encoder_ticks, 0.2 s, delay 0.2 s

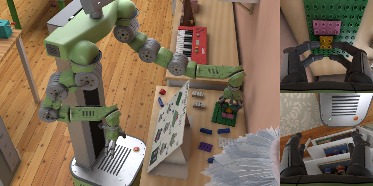R joints -23 -63 26 129 36 -112 -31, 159 -166 648, 0 0 -100, 0 100 0, 126, tips 18 -74 147, 18 74 147, -18 74 147, -18 -74 147. L joints 6 48 9 41 138 121 138, 674 256 742, 0 0 -100, -100 -9 0, 25, tips 18 20 131, 18 -21 131, -18 -15 129, -18 15 129. Torso joints 571. Base. Camera 767 -1161 2109, -30 67 -68, 92 40 -2
1792,1332,2338,3520,2462,774,1696,126,18,-74,147,18,74,147,-18,74,147,-18,-74,147,2111,2599,2153,2509,3623,3425,3620,25,18,20,131,18,-21,131,-18,-15,129,-18,15,129,571,0,0,2048

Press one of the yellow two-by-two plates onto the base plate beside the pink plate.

1792,1332,2338,3520,2462,775,1696,126,18,-74,147,18,74,147,-18,74,147,-18,-74,147,2111,2601,2142,2507,3632,3405,3630,10,18,15,129,18,-16,128,-18,-15,129,-18,15,129,571,0,0,2048
